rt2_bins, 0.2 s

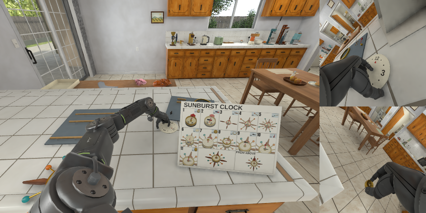R 742 -202 107, 0 0 -100, 95 -32 0, 8, tips 14 26 104, 13 55 106, 5 38 53, -9 36 47, -18 35 42. L 557 523 13, 2 3 -100, -88 47 -1, 37, tips 12 -5 105, 12 -74 105, 5 -37 62, -8 -34 55, -18 -33 50. Base. Head 48 33. Camera 115 68 570, 56 62 -54, 74 -67 0

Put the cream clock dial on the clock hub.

0 128 128 128 128 128 128 255 128 128 128 128 128 128 128 128 128 128 128 128 128 128 128 128 128 126 128 128 128 136 128 128 128 128 128 128 128 128 128 128 128 128 128 128 128 128 128 128 128 128
